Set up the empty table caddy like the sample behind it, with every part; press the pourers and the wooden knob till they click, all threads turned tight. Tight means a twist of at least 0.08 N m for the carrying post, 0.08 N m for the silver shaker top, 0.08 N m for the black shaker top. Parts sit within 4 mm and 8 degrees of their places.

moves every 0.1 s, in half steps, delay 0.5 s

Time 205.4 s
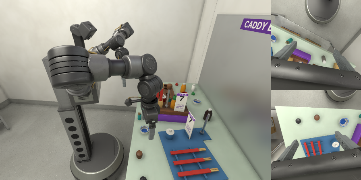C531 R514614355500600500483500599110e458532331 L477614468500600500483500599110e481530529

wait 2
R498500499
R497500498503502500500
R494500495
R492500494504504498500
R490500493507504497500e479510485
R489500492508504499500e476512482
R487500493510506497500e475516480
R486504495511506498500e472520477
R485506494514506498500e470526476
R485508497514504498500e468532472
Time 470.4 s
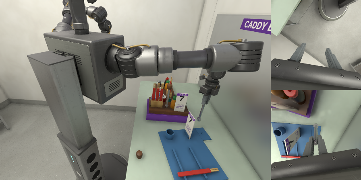C531 R607620420500600500590500544013e590531365 L443575515500600500409500459060e384491529

R493468616
R492476620500498500500
R492486617500498500500
R493494609
R495498593501498498500
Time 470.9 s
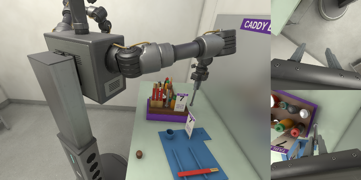C531 R605613452500600500589500546013e587526396 L443575515500600500409500459060e384491529

R497500569
R498500543501498498500
R500498520
hold
hold
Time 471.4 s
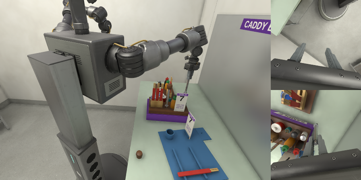C531 R603610482499600499588501547013e571529431 L443575515500600500409500459060e384491529

hold
R500500500
hold
B500500505
B500500519
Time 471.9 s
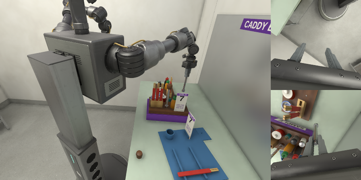C531 R602609488500600500588500548013e564532439 L443575515500600500409500459060e384491529

B500500537
R495498504 L494500501 B500500551
B500500554
B500500549
L498500499 B500500534
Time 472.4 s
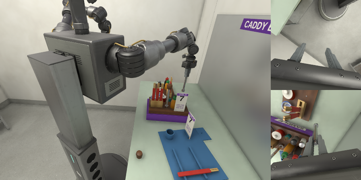C531 R602610490500600500587500549013e564532440 L442575515500600500409500458060e384491529

B500500514
R510500493 L511498495
hold
hold
hold
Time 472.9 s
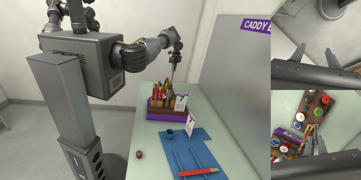C531 R580609520501600500576500565013e552532465 L418575515501600500419500442060e359491517

hold
R497498500
hold
L504498498
hold
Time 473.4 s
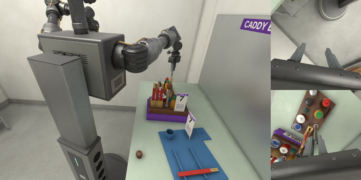C531 R582610520500600500576500565013e553532464 L420575514500600500419500442060e359491516

R497502500
R497514500
R498532499
R500548500
R502558501
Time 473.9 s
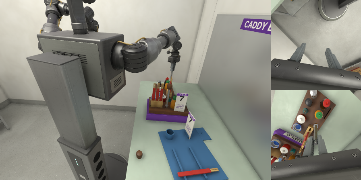C531 R581610520500600500576500565013e553532465 L420575514500600500419500441060e359491516

R500550500
R499534502
R497514500
hold
R501498498
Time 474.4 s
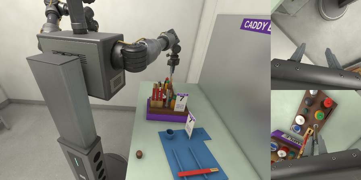C531 R581618520500600500576500565013e553536465 L419575514500600500419500441060e359491516

hold
hold
hold
R498500499
R497504498
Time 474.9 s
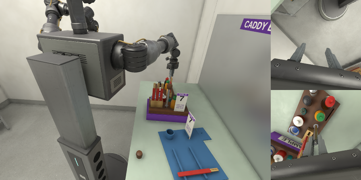C531 R581624520500600500576500565013e552541465 L419575514500600500419500441060e359491516

R497508498
R498510499
R498510499
R498510499
R500510500
R501508498
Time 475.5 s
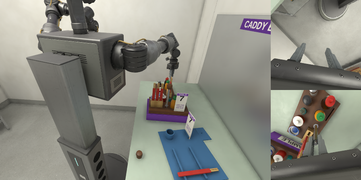C531 R580625520500600500576500565013e553542465 L419575514500600500419500441060e359491516

hold
hold
R500500500
hold
R500500500500526500500
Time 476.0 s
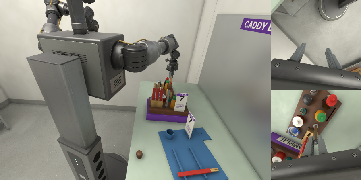C531 R580628520500600500576500565013e553543465 L419575514500600500419500441060e359491516

R498500499500570500500
R498500499500602500500e492512504
R498500499500614500500e499504502
R498500499500616500500e501500498
R498500499500614500500e500502500
R497500500498614499500e498498503
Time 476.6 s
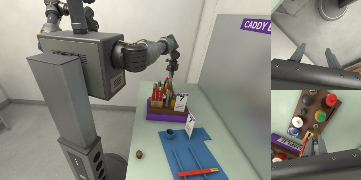C531 R580628520500600500585500553013e552545466 L419575514500600500419500441060e359491516

R497500500498616499500e499496502
R497500500500616500500e499502502
R499500502500616500500e496502502
R499500502500616500500e498502503
R499500502500614500500e494506505
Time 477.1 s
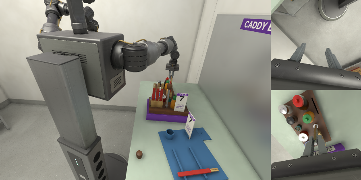C531 R580628520500600500592500462013e552546466 L419575514500600500419500441060e359491517

R499500502498614499500e489504509
R499500502498614499500e492500504
R500500500500616500500e495506504
R500500500500616500500e494506501
R502500501499612502500e496500502
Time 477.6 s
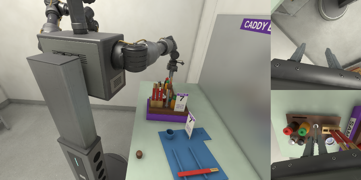C531 R579628520500600500498500400013e551546466 L419575514500600500419500441060e359491516

R502500501499612502500e496500502
R500500500498614499500e495502504
R500500500498614499500e497500500
R501500498500616500500e501502498
R501500498500614500500e502500497
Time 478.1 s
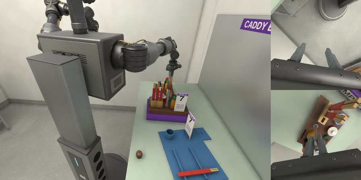C531 R580628520500600500416500445013e549547467 L419575514500600500419500441060e359491516

R501500498500614500500e497504500
R501500498500614500500
R501500498500590500500
R500500500500544500500
hold
